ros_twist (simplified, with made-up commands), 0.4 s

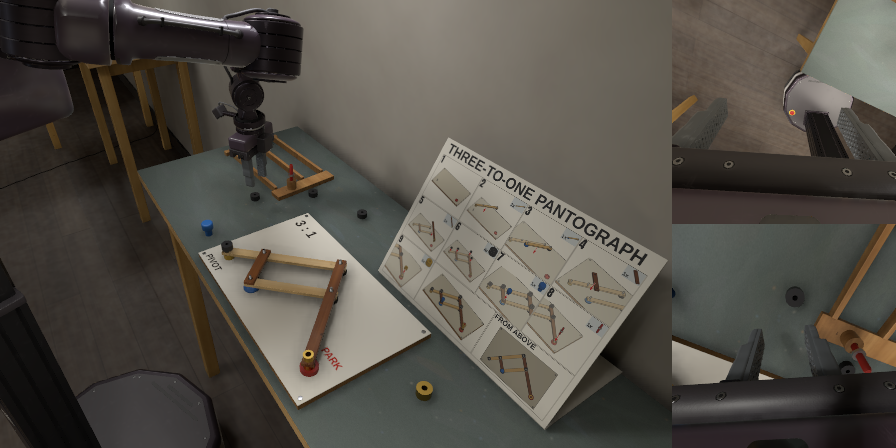R 466 -149 83, -1 0 -100, 98 20 -1, 40. L 430 293 354, 0 0 -100, 0 -100 0, 110. Base. Camera -227 -935 704, 63 50 -60, 61 -79 -1

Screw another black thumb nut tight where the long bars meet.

right_twist: {linear: {x: 0.024, y: 0.061, z: -0.044}, angular: {x: -0.01, y: 0.01, z: 0.32}}
right_gripper: {position: 0.040}
left_twist: {linear: {x: -0.001, y: 0.001, z: 0.000}, angular: {x: -0.01, y: 0.00, z: 0.00}}
left_gripper: {position: 0.110}
cmd_vel: {linear: {x: 0.000, y: 0.000}, angular: {z: 0.000}}
